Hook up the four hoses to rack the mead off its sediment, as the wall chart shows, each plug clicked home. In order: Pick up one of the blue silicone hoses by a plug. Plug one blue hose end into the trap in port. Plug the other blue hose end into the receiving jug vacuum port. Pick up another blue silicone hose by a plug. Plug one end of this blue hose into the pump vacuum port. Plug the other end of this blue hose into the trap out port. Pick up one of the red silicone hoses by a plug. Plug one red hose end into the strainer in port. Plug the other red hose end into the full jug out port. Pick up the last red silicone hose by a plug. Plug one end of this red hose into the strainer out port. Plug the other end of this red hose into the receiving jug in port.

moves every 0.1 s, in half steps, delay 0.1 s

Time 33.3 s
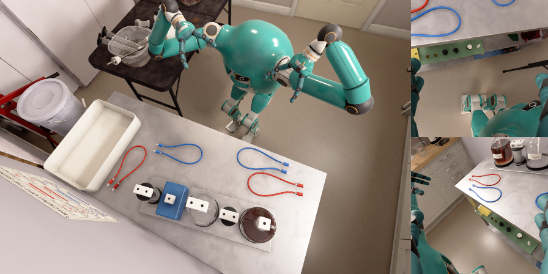C564 R478658421549542424413533462126t500425646i512574647m488574647e412697477 L562676387447581477430473567126t500575645i512426647m488426647e633680365

hold
R500496500e497494511 L500496500
R502484501e494474529 L502484501e495486497
R503468503498500501500e495456541 L502470501498500501500e494472495
R503454503e498442542 L501458502e498460499
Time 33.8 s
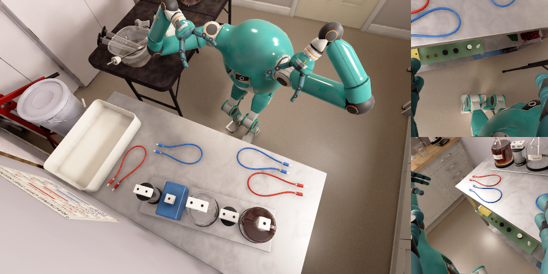C564 R478654421549542424413533462126t500425646i512574647m488574647e411691482 L562673387446581476430473567126t500575645i512426647m488426647e632677364

R503446503499500502500e501434537 L501448502e499452502
R501452502e502442529 L502452501e501456504
R501460502e505456524 L502462501499500502500e506464505
R501460502e505454526 L501460502e508462506
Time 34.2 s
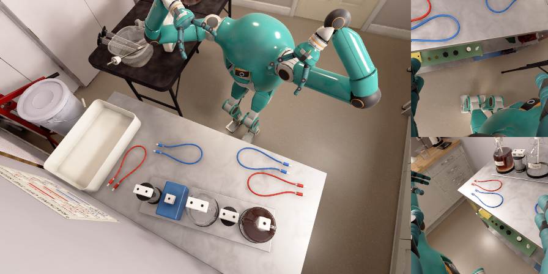C564 R478643422549542423413532462126t500425646i512574647m488574647e411679489 L562662387446580476431473567126t500575645i512426647m488426647e633667365

R502456501e508452527 L501456502e509456508
R501458502e508452527 L502458501e511456509
R501456502498500501500e510450528 L502456501e514454513
R501458502e511454530 L501460502e515456514
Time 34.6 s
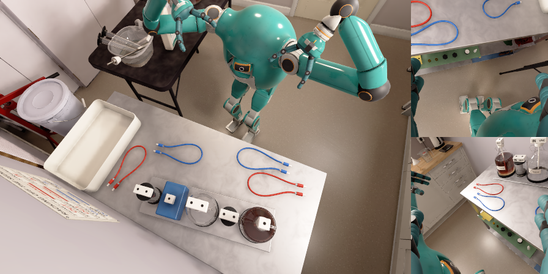C564 R479634422549542423413531462126t500425646i512574647m488574647e413670493 L563653388445580476431473567126t500575645i512426647m488426647e634660367

R501462502e512454528 L501462502e515460514
R500468500e514460525 L500466500e514464513
R497472497502500499500e516464527 L499470498e515466514
R496480495e519470530 L497478497e519468515
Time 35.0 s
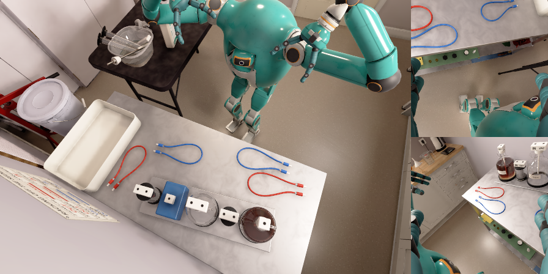C564 R479625422549541423413531462126t500425646i512574647m488574647e416658501 L562644388446580476431473567126t500575645i512426647m488426647e638648371

R494498493503500497500e514486525 L494492493501498498500
R494508493 L496502495503498497500
R494510495 L497506497
hold
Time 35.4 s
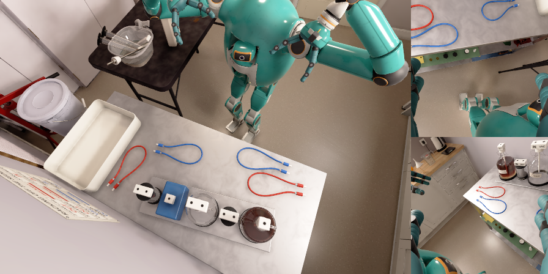C564 R477626420550542424414534462126t500425646i512574647m488574647e418657504 L561644387447582477430473566126t500575645i512426647m488426647e640646372

hold
hold
E491502
E470508
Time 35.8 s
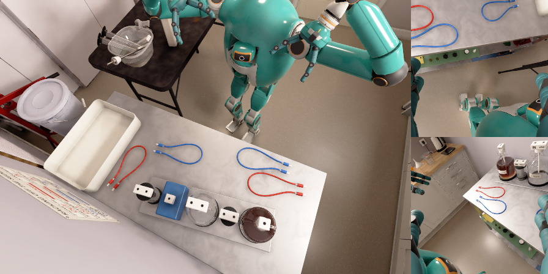C564 R478625421549542424414533462126t500425646i512574647m488574647e418657504 L562644387447581477430473566126t500575645i512426647m488426647e640646372

E438517
E406526
E378533
R500498500 E361537
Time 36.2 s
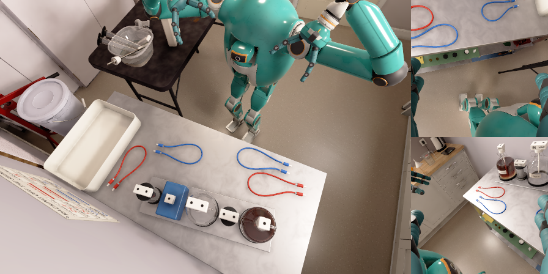C564 R478625421549542424414533462126t500425646i512574647m488574647e418657504 L562644387447581477430473566126t500575645i512426647m488426647e640646372

E355539
E361537
E378533
E406525
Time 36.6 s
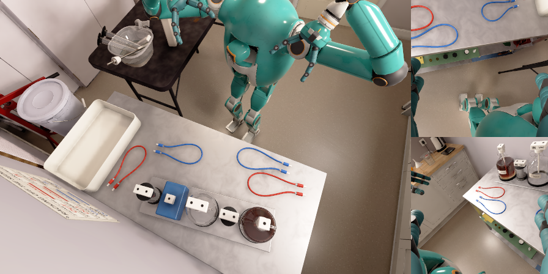C564 R478625421549542424414533462126t500425646i512574647m488574647e418657504 L562644387447581477430473566126t500575645i512426647m488426647e640646372

E442516
hold
hold
hold
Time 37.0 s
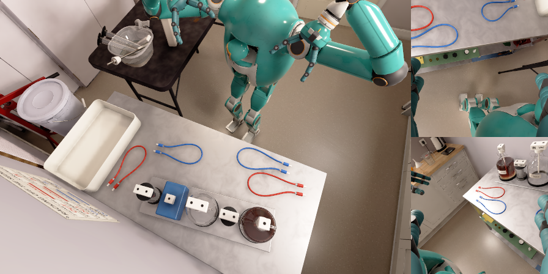C564 R478625421549542424414533462126t500425646i512574647m488574647e418657504 L562644387447581477430473566126t500575645i512426647m488426647e640646372

hold
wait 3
E513500
E540500
E574500
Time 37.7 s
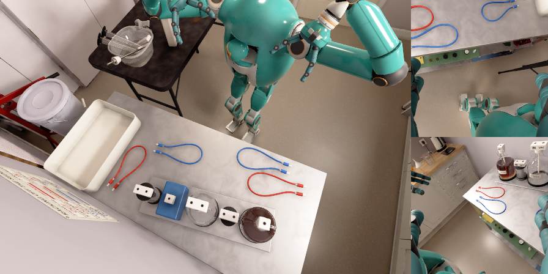C564 R478625421549542424414533462126t500425646i512574647m488574647e418657504 L562644387447581477430473566126t500575645i512426647m488426647e640646372

E604500
E622500
E626500
E612500
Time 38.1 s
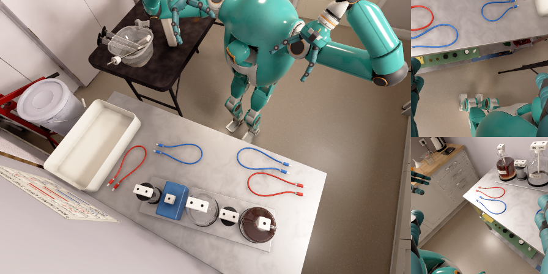C564 R478625421549542424414533462126t500425646i512574647m488574647e418657504 L562644387447581477430473566126t500575645i512426647m488426647e640646372

E584500
E549500
hold
hold
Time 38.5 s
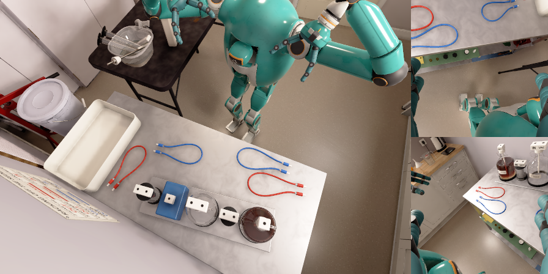C564 R478625421549542424414533462126t500425646i512574647m488574647e418657504 L562644387447581477430473566126t500575645i512426647m488426647e640646372

hold
hold
hold
hold
R482488488504504502500t500506500i500494500m500494500
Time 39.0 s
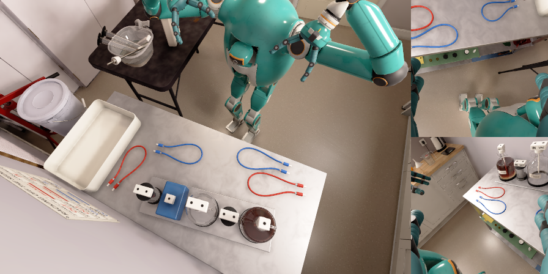C564 R478625421549542424414533462126t500425646i512574647m488574647e418657504 L562644387447581477430473566126t500575645i512426647m488426647e640646372

R463476475507506503500t500512500i500488500m500488500
R450468467509508506500
R440468464513512508500t500510499i500490499m500490499
R437482464516518513500t500507500i500489500m500489500
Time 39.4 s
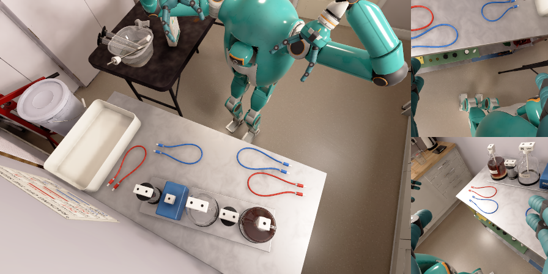C564 R469620415544548424411532469109t500436646i512562647m488562647e419651501 L562644387447581477430473566126t500575645i512426647m488426647e640646372

R437506464520520518500t500506500i500489500m500489500
R445532468520522518500t500505500i500488500m500488500
R453556475520524518500t500506500i500489500m500489500
R459572480519524521500t500507500i500489500m500489500
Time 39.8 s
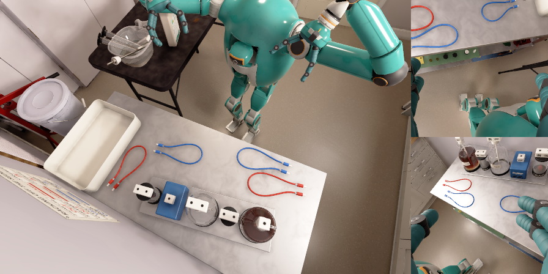C564 R454626407523565428403522490086t500444646i512548647m488548647e421642496 L562644387447581477430473566126t500575645i512426647m488426647e640646372

R461580483519524521500t500508500i500488500m500488500
R462586485518526519500t500509500i500488500m500488500
R462586488517526517500t500509500i500488500m500488500
R463576492515522514500t500509500i500494500m500494500
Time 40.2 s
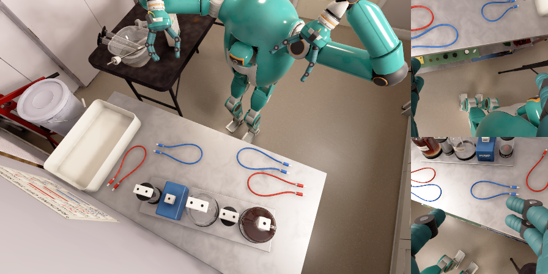C564 R445645404499577436401508511064t500454646i512535647m488535647e420644496 L562644387447581477430473566126t500575645i512426647m488426647e640646372

R465566495511520512500t500509500i500495500m500495500
R472554498509516509500t500511500i500496500m500496500
R478540501506512505500t500512500
R487522499t500511498i500490498m500490498
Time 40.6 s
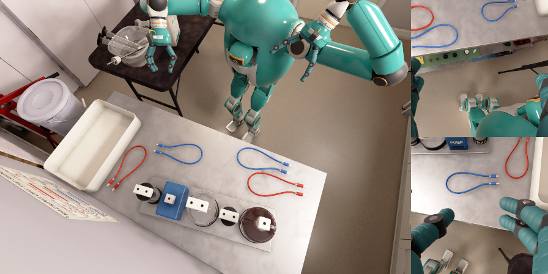C564 R438657404486581442403500523046t500466646i512529647m488529647e420647497 L562644387447581477430473566126t500575645i512426647m488426647e640646372

Rt500503500i500499500m500499500
Rt500511497i500492498m500492498
Rt500500501i500503501m500503501
B501500501
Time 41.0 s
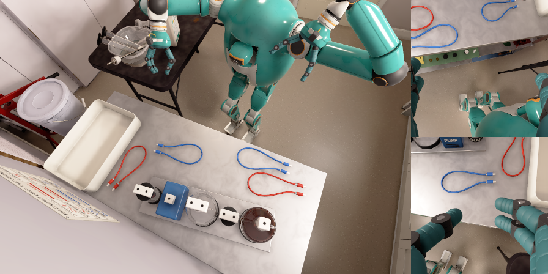C564 R437658404486581443403500524031t500475644i512524646m488524646e420648497 L562644387447581477430473566126t500575645i512426647m488426647e640646372

B507501509
B520504524
Rt500499500i500501500m500501500 B533508541
R495506489 B544511554
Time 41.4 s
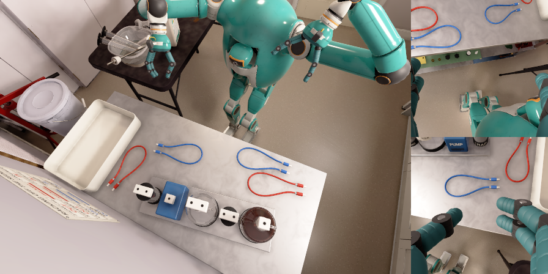C564 R439657395489580441402500519039t500471646i512527647m488527647e417648489 L564643384448581473427473563126t500575645i512426647m488426647e642646372

B550513562
B552513565
B550512562
B544511555
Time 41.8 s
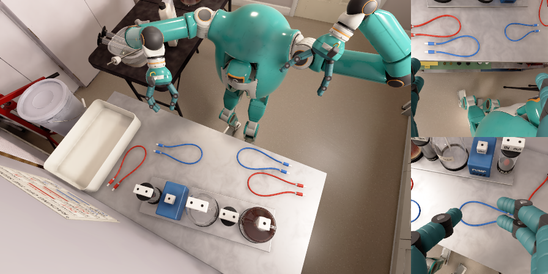C564 R448658348501581441400500497040t500471646i512528647m488528647e407648434 L572644364455581464415473546126t500575645i512426647m488426647e652646371

B535509543
B522505528
B508502512
hold
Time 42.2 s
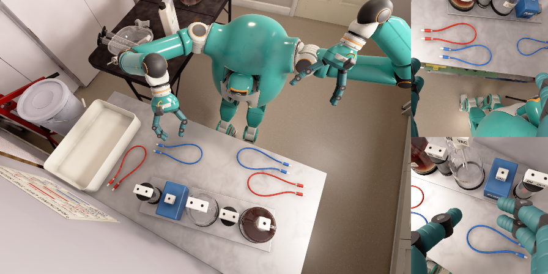C564 R455659328507581442401500488040t500471646i512528647m488528647e406648411 L578644356458582460411473537126t500575645i512426647m488426647e656646371

hold
hold
hold
hold
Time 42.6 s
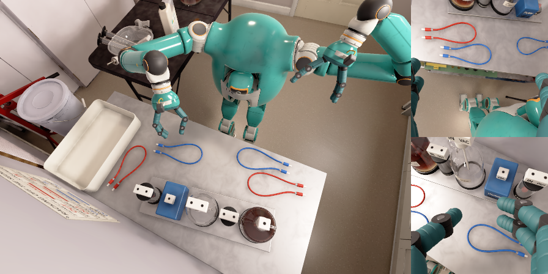C564 R455658330507581441401500488040t500471646i512528647m488528647e406648412 L578644358458581460411473538126t500575645i512426647m488426647e656646372

hold
hold
hold
hold
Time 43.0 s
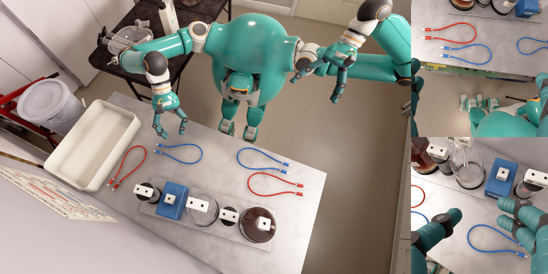C564 R455658331507581441401500488040t500471646i512528647m488528647e406648412 L578644358458581459411473538126t500575645i512426647m488426647e656646372

L498512499507500504500t500496500i500504500m500504500
L496524499517502508500t500488500i500512500m500512500
L502538491524502512500t500488500i500512500m500512500
L512546482527500516500t500490500i500511500m500511500
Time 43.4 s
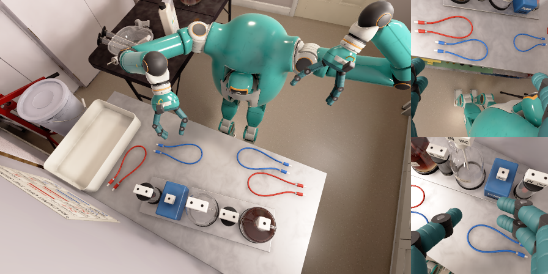C564 R455658330507581441401500488040t500471646i512528647m488528647e406648412 L577647358455583467413466536117t500568646i512434647m488434647e657649370

L515548479529498517500t500493500i500511500m500511500
L510546483531498516500t500494500i500511500m500511500
L501536489532496518500t500494500i500511500m500511500
L494526493532494518500t500494500i500511500m500511500
